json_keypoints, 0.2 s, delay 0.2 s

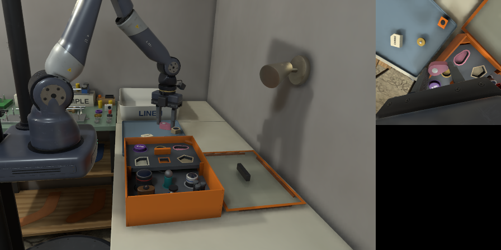R 434 127 151, -1 0 -100, 82 -57 -1, 50. Base. Camera 269 -869 533, 23 90 -36, 97 -22 7
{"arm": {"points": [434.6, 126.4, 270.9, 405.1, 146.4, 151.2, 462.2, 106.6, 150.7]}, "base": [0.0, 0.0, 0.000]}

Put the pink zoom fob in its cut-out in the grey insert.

{"arm": {"points": [462.5, 97.8, 269.0, 433.6, 105.9, 149.2, 489.0, 88.0, 148.8]}}
